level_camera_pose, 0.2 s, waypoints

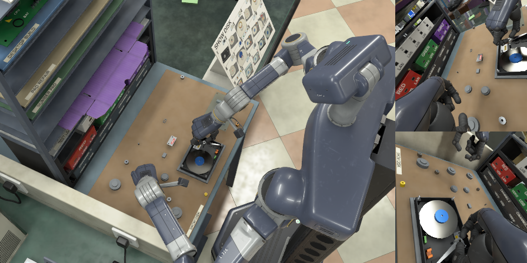R 59 1436 746, 0 100 0, -95 0 -32, 2, tips 18 34 106, 19 56 108, 6 45 64, -10 41 58, -22 41 52. L -113 1376 557, 1 100 0, 26 -1 -97, 10, tips 17 -29 106, 18 -65 107, 6 -43 74, -10 -40 66, -21 -39 60. Base. Camera 2359, 2 88 48, 100 -3 0
R515859437500600500405500468002t500500500i500500500m500500500r500500500l500500500 L472844389501600500526499403010t500500500i500500500m500500500r500500500l500500500 B500500500

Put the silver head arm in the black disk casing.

R515859437503600498401502483000t501503498i501497498l501499500 Ll501500499
